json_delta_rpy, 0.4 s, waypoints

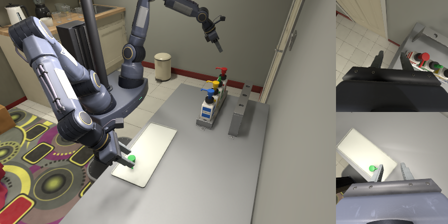R 446 -418 169, 39 40 -83, 72 -70 0, 50. L 514 457 271, 51 23 -83, 41 -91 0, 48. Base. Camera 766 -763 722, -35 71 -62, 90 44 0

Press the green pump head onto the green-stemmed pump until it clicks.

{"right": {"position": {"x": -20.9, "y": 31.8, "z": -29.0}, "rotation": {"roll": -1.0, "pitch": 1.1, "yaw": 34.6}}, "left": {"position": {"x": -4.1, "y": 17.7, "z": -5.5}, "rotation": {"roll": 0.0, "pitch": -0.1, "yaw": 2.0}}}
